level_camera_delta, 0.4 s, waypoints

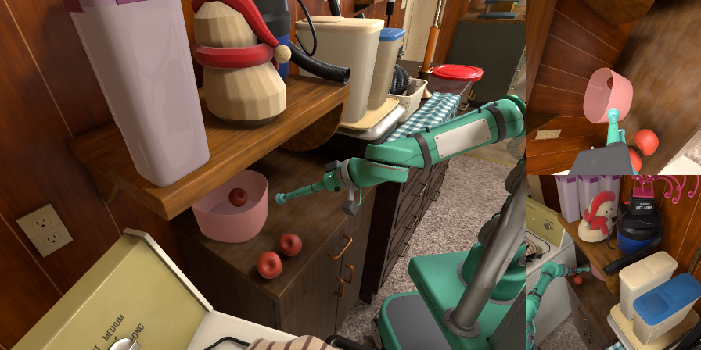R 2 526 640, -72 57 39, 68 71 21, 40. Camera 668, -5 57 82, 100 8 0

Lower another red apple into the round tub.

R591552428496461490500
